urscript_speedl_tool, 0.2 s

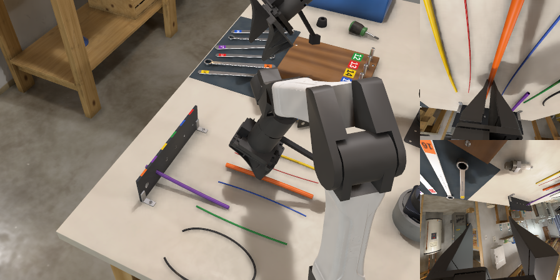R 111 651 920, -76 60 -25, 34 3 -94, 75. L 99 760 610, -32 93 16, -45 0 -89, 9. Camera 780, -1 73 68, 100 2 0

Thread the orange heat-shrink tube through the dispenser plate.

speedl(in_tool([0.000, 0.000, 0.000, 0.00, 0.00, 0.00]), a=5) # right
rq_move(0) # right
speedl(in_tool([-0.061, 0.073, -0.095, -0.01, 0.00, 0.05]), a=5) # left
rq_move(232) # left
